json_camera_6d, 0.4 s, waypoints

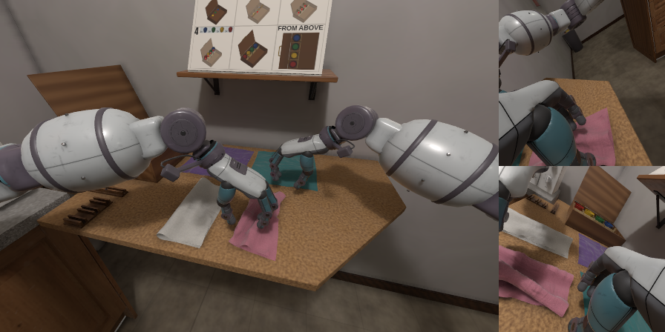R 120 41 627, -14 81 57, -86 -38 34, 49, tips 21 23 153, 30 92 154, 6 92 154. L -7 129 483, 2 85 53, -100 -2 7, 51, tips 21 -22 153, 30 -93 155, 6 -94 155. Base. Head 10 32. Camera 1327, 0 -85 -52
{"right": {"position": [0.120, 0.041, 0.627], "rotation": [-0.494, 0.441, -0.750, -0.859, -0.382, 0.341], "gripper": 0.049, "thumb": [0.021, 0.023, 0.153], "index": [0.030, 0.092, 0.154], "middle": [0.006, 0.092, 0.154]}, "left": {"position": [-0.007, 0.129, 0.483], "rotation": [-0.068, 0.532, -0.844, -0.997, -0.019, 0.069], "gripper": 0.051, "thumb": [0.021, -0.022, 0.153], "index": [0.030, -0.093, 0.155], "middle": [0.006, -0.094, 0.155]}, "base": [0.000, 0.000, 0.000], "head": [0.170, 0.551]}

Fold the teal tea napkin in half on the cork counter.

{"right": {"position": [0.173, 0.028, 0.630], "rotation": [-0.780, 0.331, -0.532, -0.626, -0.417, 0.659], "gripper": 0.048, "thumb": [0.022, 0.024, 0.153], "index": [0.030, 0.092, 0.154], "middle": [0.006, 0.092, 0.154]}, "left": {"position": [-0.019, 0.087, 0.514], "rotation": [0.221, 0.512, -0.830, -0.975, 0.120, -0.185], "gripper": 0.049, "thumb": [0.021, -0.023, 0.153], "index": [0.030, -0.093, 0.155], "middle": [0.006, -0.093, 0.155]}, "base": [0.000, 0.000, 0.000], "head": [0.168, 0.550]}
